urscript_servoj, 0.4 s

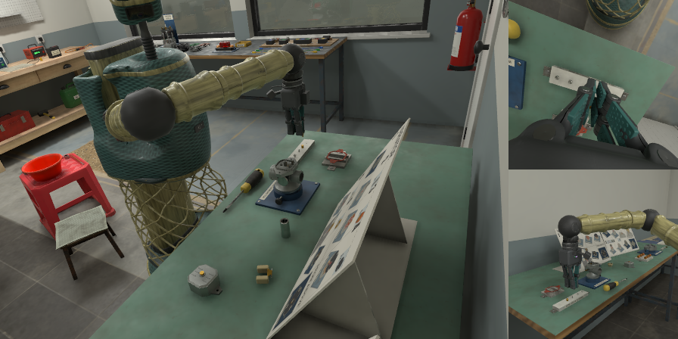R joints 112 34 83 113 -71 -88 -104, 630 -25 90, 0 0 -100, -1 100 0, 5. Torso joints 465. Camera 1047 -978 574, -46 73 -51, 88 46 -13
servoj([1.9552, 0.6019, 1.4424, 1.9698, -1.2402, -1.5324, -1.8111])
rq_move(244)
set_torso([0.465])

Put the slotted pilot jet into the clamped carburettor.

servoj([1.9917, 0.7716, 1.4591, 1.9592, -1.2179, -1.6366, -2.0356])
rq_move(255)
set_torso([0.467])
